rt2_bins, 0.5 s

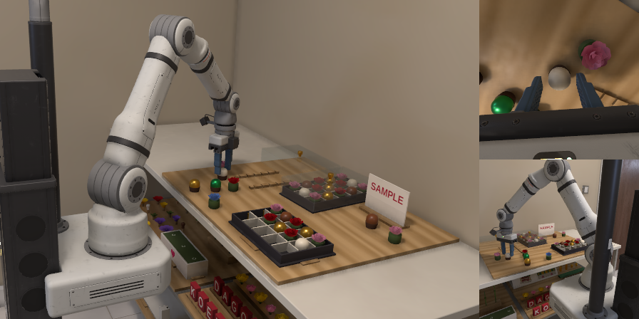R 488 284 830, 0 0 -100, 87 50 0, 49. Base. Camera -265 -1177 1404, 46 83 -31, 88 -47 6

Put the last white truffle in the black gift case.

0 128 128 129 128 128 128 190 128 128 128
